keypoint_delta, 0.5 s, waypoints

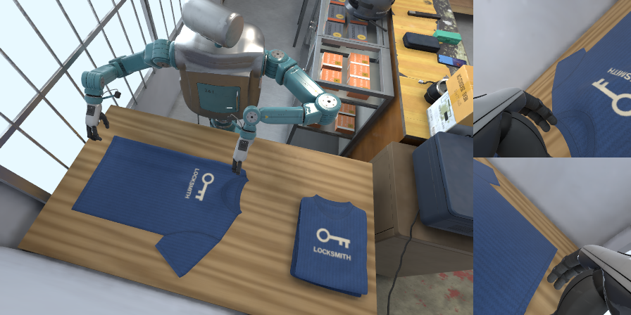R -554 916 628, -2 100 -6, -24 -7 -97, 54, tips 15 12 125, 21 81 125, 4 81 125. L 44 917 482, -2 100 -6, 24 6 97, 55, tips 15 -12 124, 21 -82 125, 4 -82 125. Base. Camera 1045, 4 87 49, 100 -4 0

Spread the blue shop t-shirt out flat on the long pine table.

R490469460503495514503505514t500500500i500500500m500500500 L489467460504497508506506517t500500500i500500499m500500499 B500500500
